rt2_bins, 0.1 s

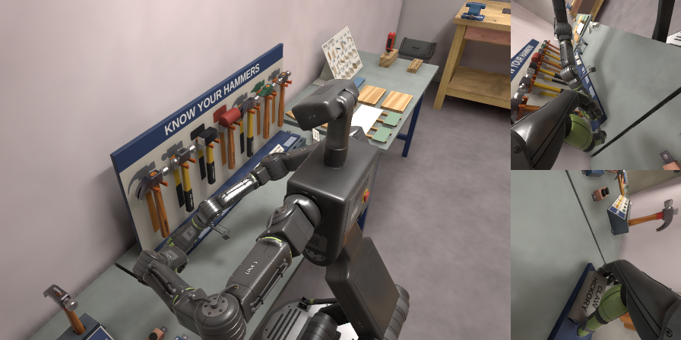R 510 196 37, 54 -3 -84, 2 100 -2, 95, tips 14 -13 123, 21 97 126, 4 97 126, -12 91 122, -28 92 108. L 358 372 200, 34 0 -94, 0 100 0, 29, tips 15 -25 124, 24 -69 125, 6 -69 125, -9 -40 66, -21 -39 59. Base. Camera -265 850 1186, 43 -66 -62, -85 -53 -2

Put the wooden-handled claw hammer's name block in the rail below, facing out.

0 127 128 128 128 131 128 42 128 128 128 128 128 128 128 128 128 128 128 128 128 128 128 128 128 128 128 128 128 177 128 128 128 128 128 128 128 128 128 128 128 128 128 128 128 128 128 128
